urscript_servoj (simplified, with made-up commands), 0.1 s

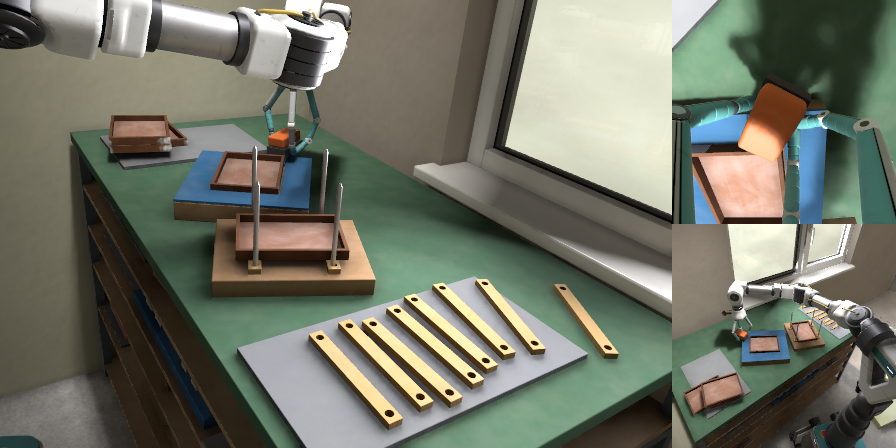R joints 58 71 -48 64 -101 95 -61, 520 -588 859, -3 5 -100, -66 -75 -2, 37, tips 0 -40 198, 5 16 194, -4 17 193. Torso joints 323. Base. Camera -721 -491 1290, 88 -16 -44, -13 -99 8
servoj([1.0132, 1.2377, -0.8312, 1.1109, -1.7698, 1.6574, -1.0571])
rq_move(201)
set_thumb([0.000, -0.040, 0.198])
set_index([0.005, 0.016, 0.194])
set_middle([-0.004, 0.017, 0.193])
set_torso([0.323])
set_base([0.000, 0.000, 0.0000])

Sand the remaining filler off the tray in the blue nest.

servoj([0.9823, 1.2597, -0.8298, 1.1961, -1.7481, 1.6459, -0.9923])
rq_move(223)
set_thumb([0.000, -0.005, 0.190])
set_index([-0.005, -0.002, 0.188])
set_middle([0.000, -0.008, 0.188])
set_base([0.000, 0.000, 0.0002])
